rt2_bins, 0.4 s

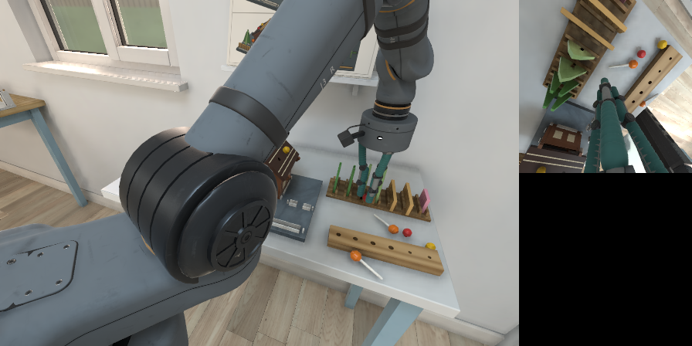R 563 -296 887, 1 -5 -100, -24 -97 5, 17. Base. Camera 48 -207 1248, 77 29 -56, 36 -93 1

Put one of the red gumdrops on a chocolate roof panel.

0 127 169 184 101 134 140 229 128 128 128
